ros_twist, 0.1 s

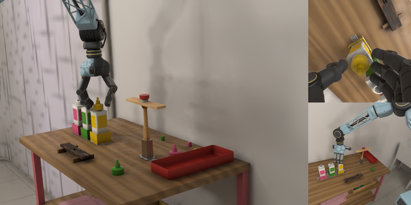R 703 423 167, 0 -1 -100, -88 48 -1, 48, tips 0 -37 176, 30 34 178, 0 34 178, -30 34 178. Camera 165 -1229 516, 42 88 -21, 90 -44 -5

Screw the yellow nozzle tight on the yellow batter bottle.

twist: {linear: {x: 0.000, y: 0.000, z: 0.000}, angular: {x: -0.01, y: 0.00, z: 1.77}}
gripper: {position: 0.048}
thumb: {thumb_x: 0.000, thumb_y: 0.000, thumb_z: 0.000}
index: {index_x: 0.000, index_y: 0.000, index_z: 0.000}
middle: {middle_x: 0.000, middle_y: 0.000, middle_z: 0.000}
ring: {ring_x: 0.000, ring_y: 0.000, ring_z: 0.000}
